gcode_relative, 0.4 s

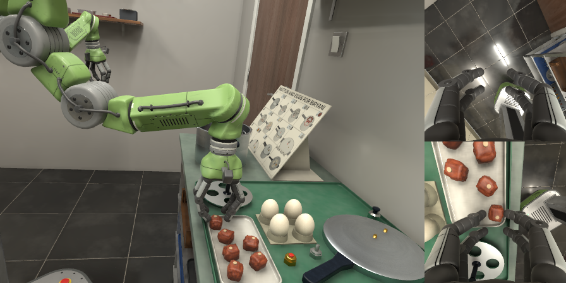R 294 -512 37, -5 -6 -100, -79 62 0, 30, tips 18 -23 147, 18 23 147, -18 22 147, -18 -22 147. L 465 435 193, 19 7 -98, 33 -94 0, 40, tips 18 28 147, 18 -28 146, -18 -28 146, -18 28 146. Base. Camera -147 -869 409, 70 63 -33, 69 -72 10

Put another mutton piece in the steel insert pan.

T1 G91 G1 X0.0 Y0.6 Z-4.4
T2 G91 G1 X0.0 Y0.0 Z0.0 A0.0 B0.0 C0.0 S40.2
